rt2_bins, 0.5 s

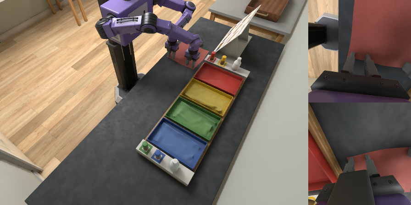R 528 85 819, -1 0 -100, -100 -2 1, 36. L 358 83 817, 1 0 -100, 100 2 1, 31. Base. Camera 935 -860 1800, -35 43 -83, 80 60 -3

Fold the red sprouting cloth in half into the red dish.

0 127 129 131 128 128 128 156 128 128 129 128 128 128 157 128 128 128
